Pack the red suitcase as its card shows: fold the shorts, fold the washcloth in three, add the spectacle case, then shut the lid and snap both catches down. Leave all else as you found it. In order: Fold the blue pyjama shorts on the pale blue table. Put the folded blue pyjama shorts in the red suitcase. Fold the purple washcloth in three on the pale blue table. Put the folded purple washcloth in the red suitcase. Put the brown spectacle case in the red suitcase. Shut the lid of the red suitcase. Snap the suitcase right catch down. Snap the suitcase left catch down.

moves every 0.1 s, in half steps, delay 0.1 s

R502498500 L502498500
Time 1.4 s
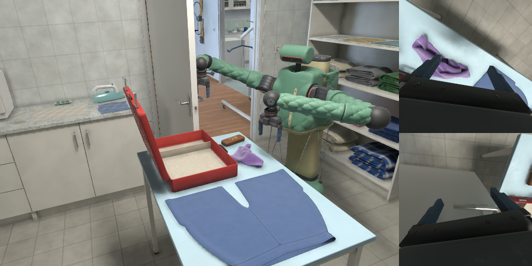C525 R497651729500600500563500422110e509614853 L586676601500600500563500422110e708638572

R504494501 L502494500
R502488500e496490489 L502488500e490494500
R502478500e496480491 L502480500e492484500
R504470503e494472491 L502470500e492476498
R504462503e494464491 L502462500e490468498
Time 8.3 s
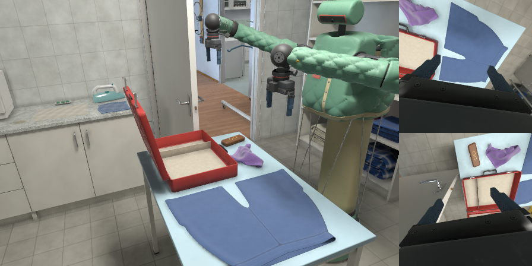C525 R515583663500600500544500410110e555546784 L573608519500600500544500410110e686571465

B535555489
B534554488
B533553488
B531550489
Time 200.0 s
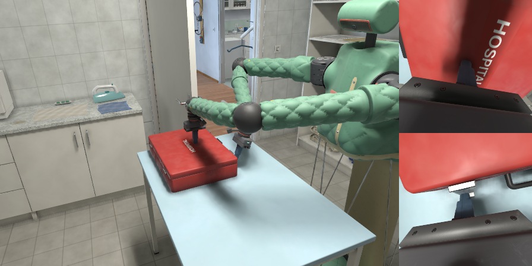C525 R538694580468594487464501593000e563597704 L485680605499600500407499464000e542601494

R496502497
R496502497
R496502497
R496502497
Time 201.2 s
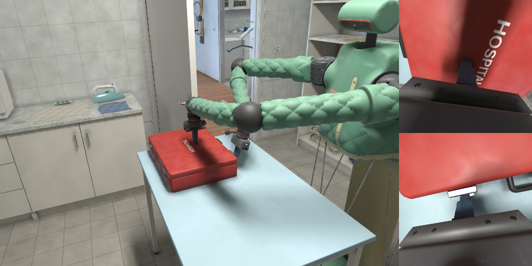C525 R536696580470595488464500593000e561598702 L485680605499600500407499464000e542601494

R489498496
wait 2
R493496496 L509518498
R495496497 L509510496
R498498498 L512500492
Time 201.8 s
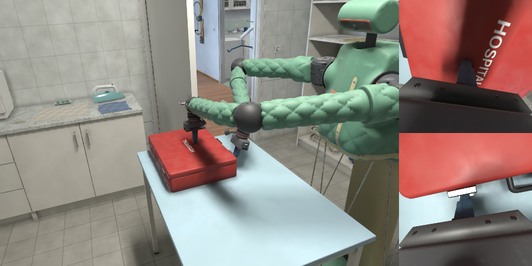C525 R536696580470595488464500593000e561598702 L485680605499600500407499464000e542601494

R502498498 L513490488501500496500
L515486479
L514486470
L516490460
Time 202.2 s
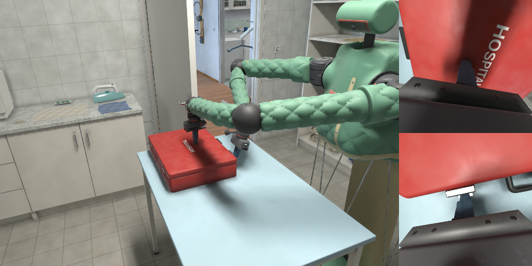C525 R536696580469594488464500593000e561598702 L486680603501600500407501464000e542601490

R502496498 L516492454
L517494448e500500461
L518496442e501498453
L518496440e504502450
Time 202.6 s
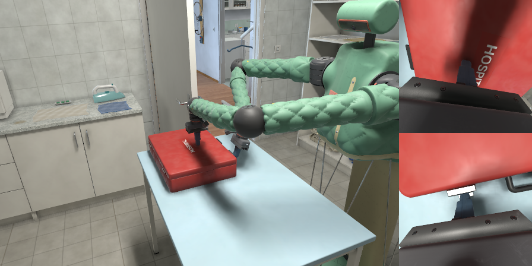C525 R536696580469594488464500593000e561598703 L489678595501600500407501464000e542599480

L517494438e504502452
L517496438
L517498438
L516498444
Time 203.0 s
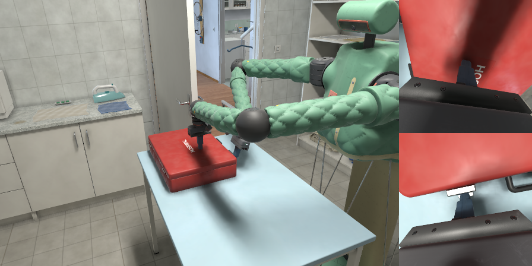C525 R536696580468594488464500593000e562599703 L493678580501600500407501464000e543598466

L515500448
L513504458e506504473
Re495492497 L510508463
L508508473
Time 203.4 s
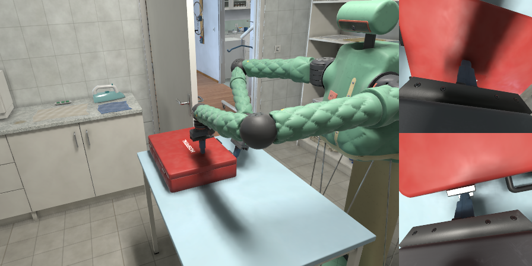C525 R536696580468594488464500593000e562599703 L496678570501600500407501464000e544597455

L506504481
hold
L503498496
hold
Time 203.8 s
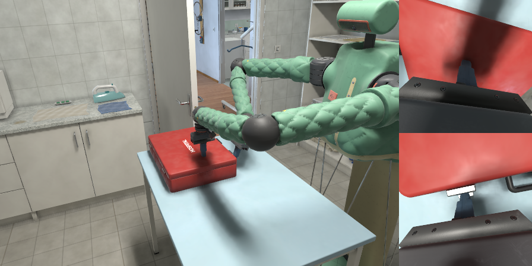C525 R536696580468594488464500593000e561597703 L496680566501600500407501464000e545597452

hold
L502500498
L503506496
L504510499
L504514499
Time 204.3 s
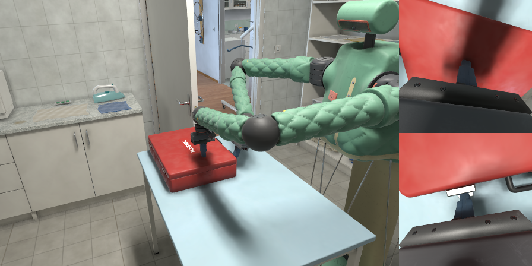C525 R536696580468594488464500593000e561597703 L496680566501600500407501464000e545598452

L504520499
L504526499
L504532499
L504534499
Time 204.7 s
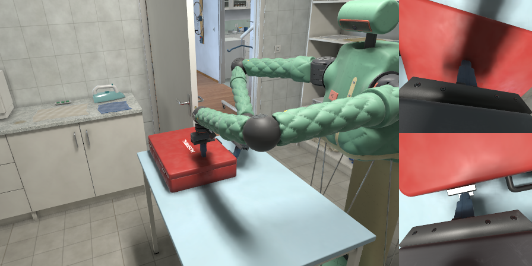C525 R536696580468594488464500593000e561597703 L496680566500600500407500464000e545598452

L504536499
hold
hold
hold
hold
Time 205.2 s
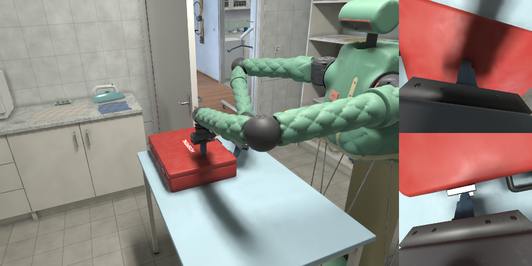C525 R536696580468594488464500593000e561598702 L496680566501600500407501464000e545598453

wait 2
R498498498
R496498497
R496498497
R493498496
hold
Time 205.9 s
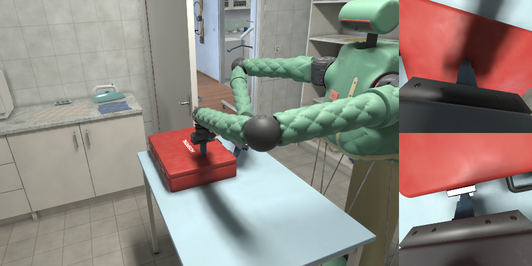C525 R536696580469594488464500593000e561598702 L496680566501600500407501464000e545599453

R491498496 L504536499
R489498494
R487498493
R485498495
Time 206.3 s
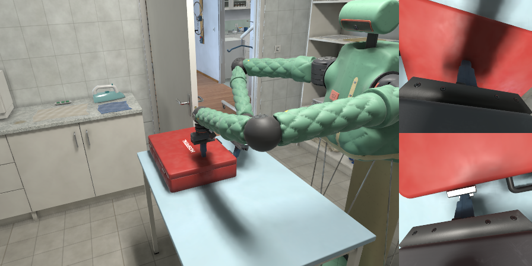C525 R536696579470595488464500593000e560598702 L496680566500600500407500464000e545599453

R483498494
hold
hold
hold
